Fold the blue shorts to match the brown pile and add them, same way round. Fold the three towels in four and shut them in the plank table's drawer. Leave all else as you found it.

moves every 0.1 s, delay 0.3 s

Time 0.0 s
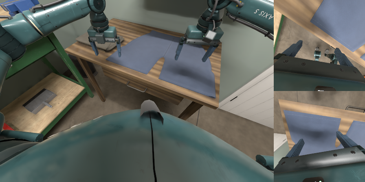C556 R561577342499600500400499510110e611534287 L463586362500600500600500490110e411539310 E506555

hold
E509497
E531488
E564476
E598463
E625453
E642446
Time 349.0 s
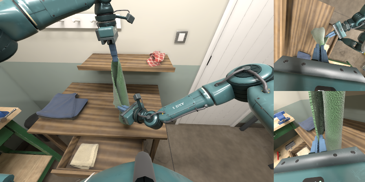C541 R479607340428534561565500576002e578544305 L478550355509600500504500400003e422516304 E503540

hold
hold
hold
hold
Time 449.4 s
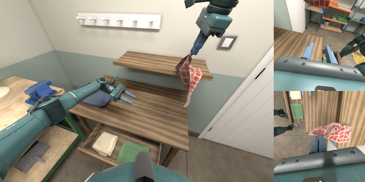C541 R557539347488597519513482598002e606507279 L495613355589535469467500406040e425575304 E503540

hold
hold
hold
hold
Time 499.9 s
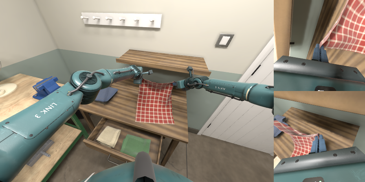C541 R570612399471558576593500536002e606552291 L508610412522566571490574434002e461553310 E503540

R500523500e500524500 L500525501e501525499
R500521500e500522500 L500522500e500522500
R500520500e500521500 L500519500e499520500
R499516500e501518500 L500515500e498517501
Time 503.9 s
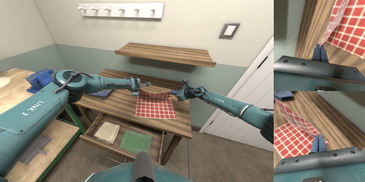C541 R567628390455557569565468569002e608572283 L503626397516571569494570429002e447553312 E503540

R498513483504490494500 L498514483498500500500
R498514483504490494500 L498514483
R498513484504490494500 L498513483
R498513484504490494500 L499514483499500500500
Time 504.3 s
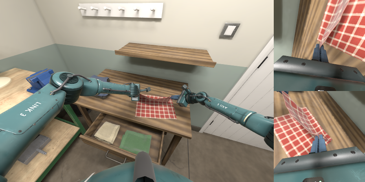C541 R566633382451558565551458575002e610576278 L503633390516572568494569428002e444555312 E503540

R498513484504490494500 L499513483
R498512484503491494500 L498513484498499500500
R498511485503491494500 L498512484e496502499
R499511485503492495500 L499512484499500500500
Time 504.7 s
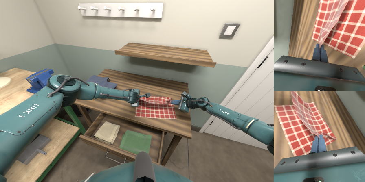C541 R566639376447559561535450579002e611580274 L502638382516573567494568427002e441557311 E503540

R499511485503493496500 L499511485
R499509486502494497500 L499511486499500500500
R498509487502495497500 L498510487
R499509488501496497500 L499510487499500500500
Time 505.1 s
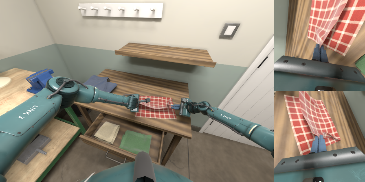C541 R565644369444560557522444580002e613582271 L502643376516574566494567426002e439559311 E503540

R499508488501496497500 L499509488498500500500
R499507489501496498500 L499508488
R499507489502496498500 L499508489
R499506490502497498500 L499507489
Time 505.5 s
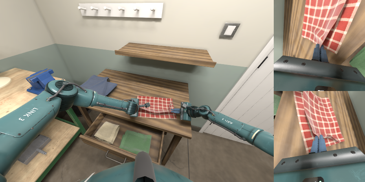C541 R564647364443561555515442580002e614583268 L501647370516575564494566425002e438561310 E503540

R499505490501497498500 L499506490499500500500
R499505491501497498500 L499506491
R499505492501497498500 L499506492
R500503495 L500504495
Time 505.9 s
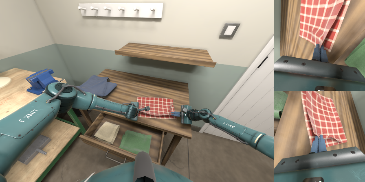C541 R564650360443562554509440579002e615584266 L501650366516575564494565424002e436563310 E503540

R500501497 L500502498
hold
hold
hold
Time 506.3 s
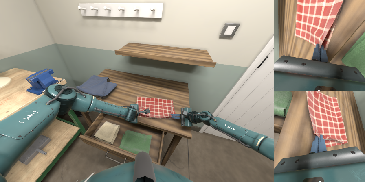C541 R564651357442562553506439579002e616584264 L501652364516576563494565424002e436565309 E503540

hold
R501500499 L500499498
R502500498 L500499497
R503500498 L500499497
R502499499500500500510 L500499498499499500510
R501499500500500500506 L500499499499499500506
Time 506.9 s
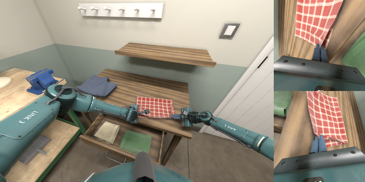C541 R564651357442562553506439579002e616584264 L501652363516576563494565424002e436565309 E503540

R500499500 L500499500500500500500
hold
hold
hold
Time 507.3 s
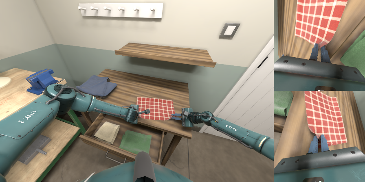C541 R565651357442562553506439579006e616584263 L501651362515576563494564424006e436564310 E503540

R500500500500500500506 L500500500500500500506
R500499500
R500499500500500500510 L500499500500500500510
R501499500
R501499500500500500504 L500499500500500500504
R502498500 L500499500e501496501
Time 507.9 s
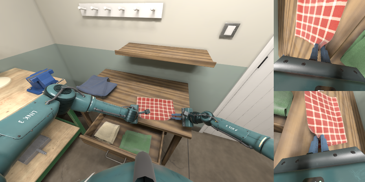C541 R565651357442562553506439579015e616584263 L501651362515576563494564424016e435564310 E503540

R503498500 L500498500
R504499500 L500497499
R505500499500500500504 L500496497500500500504
R507500499 L499495495
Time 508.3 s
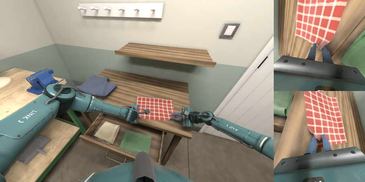C541 R565650356442562553506439579020e617583263 L500651362515576563494564424021e436563310 E503540

R509499499 L499494494
R511499500 L498493494
R513498500500500500504 L497491493500500500504
R514497499 L498490492
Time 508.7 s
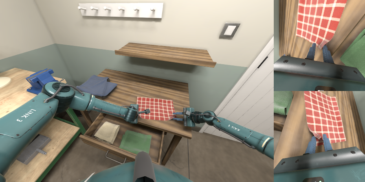C541 R568650356442562553506439579024e618583262 L500649360515576563494564424025e434562310 E503540

R514495498500500500503 L498489491
R513489494 L498486491
R511480489500500500503 L497482491500500500506
R510469484 L497478491e492484501
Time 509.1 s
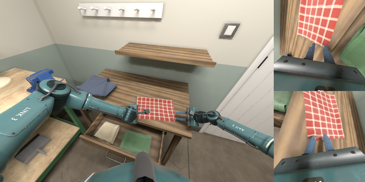C541 R573648356442562553506439579031e619582260 L500645358516576563494564424029e431559310 E503540

R508464481 L497477491e493482501
R504475486 L499484494
hold
hold
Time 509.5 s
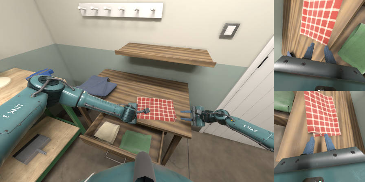C541 R578639351443562553506439579034e627574254 L498637354516576563494565424035e428553310 E503540

R500500501
hold
hold
L495501495497501501500
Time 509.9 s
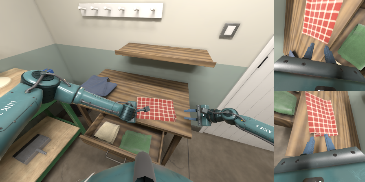C541 R578634348442562553506439579034e628572252 L498634353516576563494564424035e427552310 E503540

L490502489494502502500
L487502486492503502500
L487503484491504502497
L486504483490504502500
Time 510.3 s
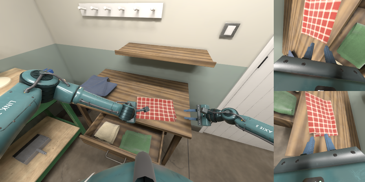C541 R578634348442562553506439579034e628572252 L496635351515579560492561421035e426551310 E503540

L485505481490504503500
L484506480489504503500
L484507480488505503500
L485508480488505503500e491495497
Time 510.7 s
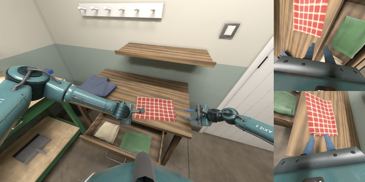C541 R578634348442562553506439579034e628572252 L491636343516587547486549414032e420547309 E503540

L485509480487505504496e489500496
L485513479487504504500e490506496
L485517479487504505497e493509497
L485522479487504505500
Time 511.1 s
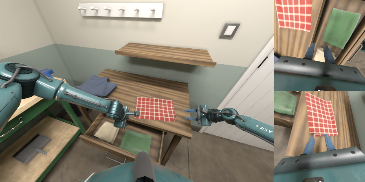C541 R578634348442562553506439579034e628572252 L484639335514594530478533408028e416545307 E503540

L486526480487503505500e498518498
L489529482488503505500e504520500
L491531485488503504497
L494530489491502503500
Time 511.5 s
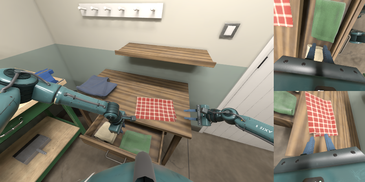C541 R578634348442562553506439579034e628572252 L478648326509599511471513405025e414550306 E503540

L496530492494501502500
L498530494497501501500
L499529495498500501500
L499527497498500501500
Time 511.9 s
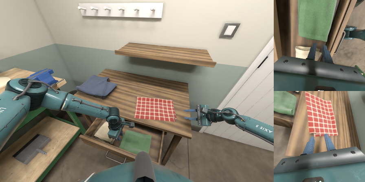C541 R578634348442562553506439579034e628572252 L475661321504600497468498405022e417559306 E503540

L500524498498500501500
L499515499
L500505500
hold
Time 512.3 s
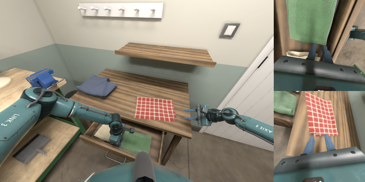C541 R578634348442562553506439579034e628572252 L474673319503600493467495406022e421567306 E503540

hold
hold
L499500498
L498500495e494503497
L498500494
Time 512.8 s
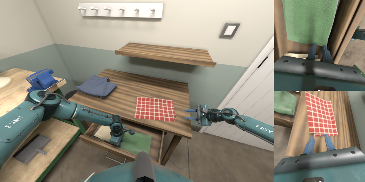C541 R578634348442562553506439579034e628572252 L474674319503600493468495406022e422568305 E503540

L499500494
L499500494
L498500495e493503496
L497500494
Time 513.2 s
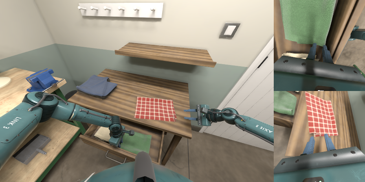C541 R578634348442562553506439579034e628572252 L474674317503600493468495406022e420568305 E503540

L497500492
L496500490499500500500
L496500488
L496500488
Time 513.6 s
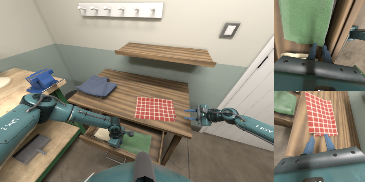C541 R578634348442562553506439579034e628572252 L474674316503600494467496406020e418569303 E503540

L496500489
L496500489
L495500488
L495500488
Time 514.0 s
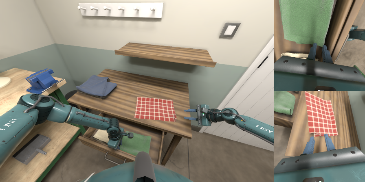C541 R578634348442562553506439579034e628572252 L473674313504600495467496406020e417569303 E503540

L495500488
L496500488
L495500488
L495500488
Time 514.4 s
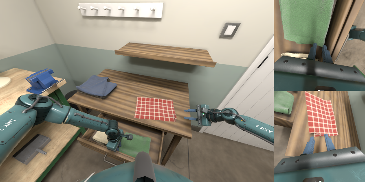C541 R578634348442562553506439579034e628572252 L472674311504600495467496406020e415569302 E503540

L495500488
L496500488
L496500488
L496500488
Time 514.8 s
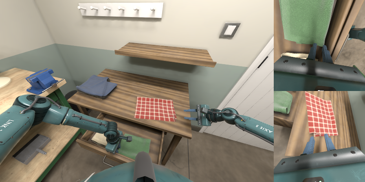C541 R578634348442562553506439579034e628572252 L471674309504600495467496406020e414569302 E503540

L495500488
L496500488
L496500488
L496500488
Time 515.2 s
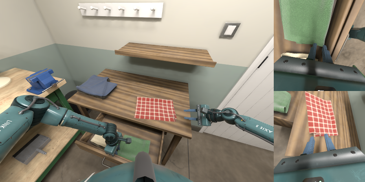C541 R578634348442562553506439579034e628572252 L470674306504600495467496406020e413569301 E503540

L496500489
hold
hold
hold
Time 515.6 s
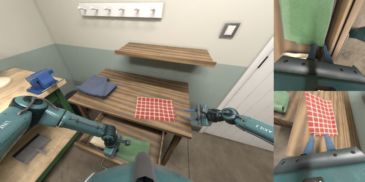C541 R578634348442562553506439579034e628572252 L470674304504600495467496406020e412570300 E503540

L499500498
L500500501
R500498501500498498500 L500499502
R499498502500497497500 L500497502
R499497503500497496500 L500496501500499499500
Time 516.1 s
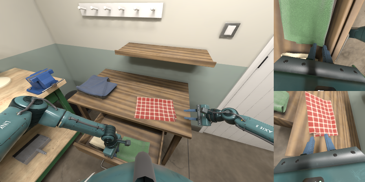C541 R578634348442562553506439579034e628572252 L470674305503600494467495406021e412570301 E503540

R499498502500496495500 L501496501
R499497502500496495500 L501495501
R499497503500496495503 L501494501500499500500
R498496504501495495500 L500494502
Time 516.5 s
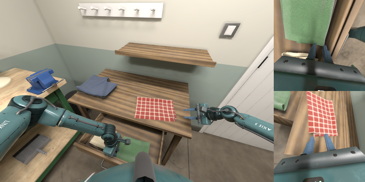C541 R578633349443566550499439579034e628571254 L470673305504600494468495405022e412569301 E503540

R498496504500495495500 L500493502
R498496504500495494500 L501492502500499500500
R498496504500495494500 L501491502
R498496504500495494500 L501491503
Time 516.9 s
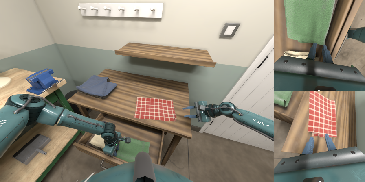C541 R577632350445570546489439578037e627570257 L470670306504600494469495405022e411567301 E503540

R498496505500495494503 L501490504501499499503
R498496505500494493500 L501489504
R498496506500494493500 L501488504500499500500
R498495507500494493500 L502487504500499500500
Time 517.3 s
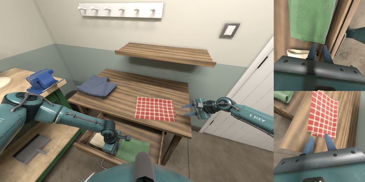C541 R576630352448574543478440577037e626569260 L471666307505600494471496405025e410565301 E503540

R497495507500494493500 L502487505500497499503
R497495507500493492500 L503486506501492498500
R497495507500493491503 L506484507503487496504
R497495507500493491500 L510481508503484495500
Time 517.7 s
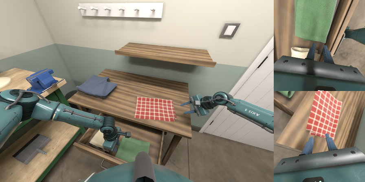C541 R575628355453579538465443575040e624568265 L471661309506600495473497404028e408562301 E503540

R497494508500493492500 L512480509503483495503
R497494509500492492500e493493515 L515478510503483495500e497493499
R497494509500492491504 L517477511503483495504e499494501
R497494510501493491500 L519476512504483494500e501494502
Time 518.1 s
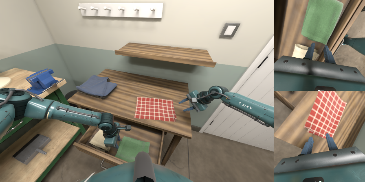C541 R574626359460586533449449570043e621566270 L476652313513599502497502400035e405560300 E503540

R497495510500493491500 L520477512504483494503
R496495510500492491500 L521477512503483495500
R496495510500492491503 L522478514503483495503
R496495510500493491500 L522479514503483495500
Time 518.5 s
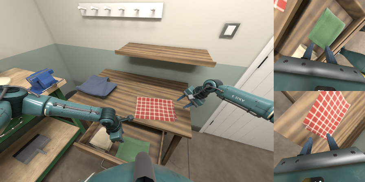C541 R573623362467590529437456564047e617564277 L483643317519598511520507402042e405558301 E503540

R496496511500493492500 L522481514503483495503
R496497510500493492500 L522483514503483494500
R496497510501493492503 L522485514504483494500
R496496510501493492500 L523486514504483495500
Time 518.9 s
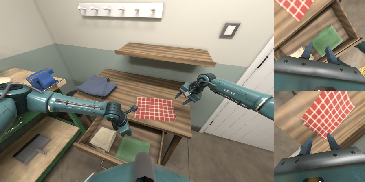C541 R571622366476593526425465556050e612562283 L492634323522595520544509411048e409557303 E503540

R496496510500493492500 L524486515503483495504
R496497510500493492500 L525487516503484495500e524500509
R495498510500494492503 L525488516503485495500
R495498510500494492500 L526488516503485495500
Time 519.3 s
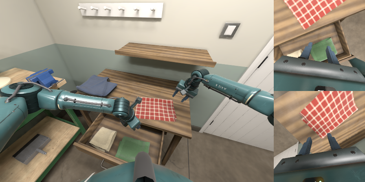C541 R569620371484596524416474548053e607560289 L502628329523592531565508425052e416559306 E503540

R496498510500494493500 L526489516503485496504
R496497510500494493500 L526490515503486496500
R496498509500494493500 L526491515503487496500
R496498509500495494500 L525491514503487496500
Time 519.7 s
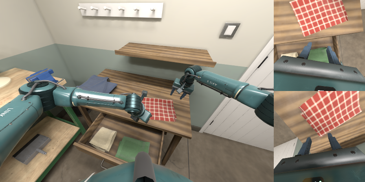C541 R567619375493597523410484540056e600558294 L512623336521589540581506442056e427560309 E503540

R496498509500495494503 L525492514503487496503
R496498508501495494500 L524493513503488496500
R496499507501495495504 L522493513503489496500
R497499507500496495500 L520494512502490497500e525498500
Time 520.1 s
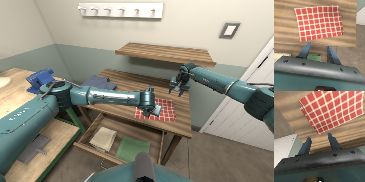C541 R566618379500597523406493532056e594557297 L523619342518586547591503459059e439562311 E503540

R497499507500497496500 L518495511502492497500
L511497507501495498500
R500500501500499499500 L504499502
hold
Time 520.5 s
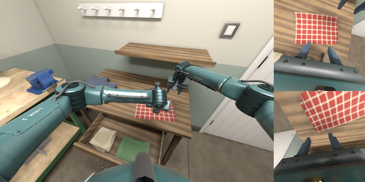C541 R564618382506597523404499526060e589556300 L532617348515584552596500473059e450562310 E503540

hold
B500500501
B500500511
B500500529
B500500544
